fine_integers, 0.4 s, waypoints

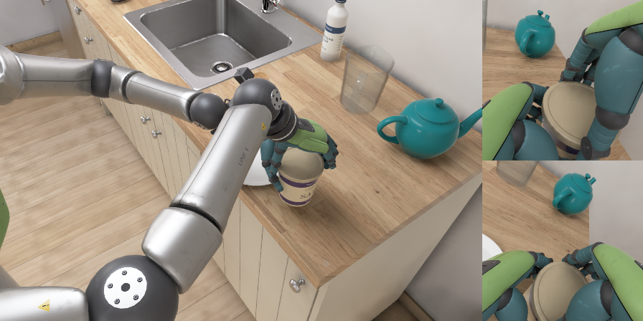R 634 187 1046, -2 2 -100, 95 32 -1, 89, tips 16 -3 125, 21 103 125, 4 99 126, -12 97 122, -27 98 106. L 633 187 1000, 40 -70 -59, -87 -49 0, 69, tips 17 -6 125, 21 -90 125, 4 -89 126, -12 -84 122, -28 -86 109. Camera 498 -331 1630, 3 67 -74, 100 -4 0
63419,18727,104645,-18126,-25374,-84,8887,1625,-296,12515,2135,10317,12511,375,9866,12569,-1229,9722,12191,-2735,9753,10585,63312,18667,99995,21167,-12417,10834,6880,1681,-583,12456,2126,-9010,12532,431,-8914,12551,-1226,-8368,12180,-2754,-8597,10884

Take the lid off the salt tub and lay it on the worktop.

63442,18727,107790,-18209,-25497,34,7306,1324,2501,12614,2017,8861,12859,415,8805,12544,-1248,9346,12264,-2736,9748,10588,63297,18751,99700,21077,-12343,10929,5422,1386,-3583,12059,1993,-7288,12430,409,-8017,12411,-1226,-8268,12180,-2754,-8602,10881
